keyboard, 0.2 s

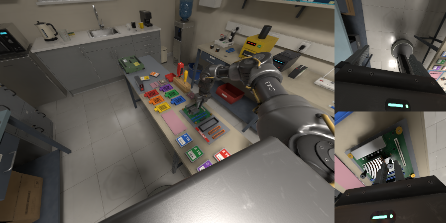R 248 631 588, 0 100 0, 94 0 35, 21. L -549 263 156, 0 100 0, 92 0 39, 110. Base. Camera 700, 0 77 64, 100 0 0

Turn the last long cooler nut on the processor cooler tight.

R> a1 q24
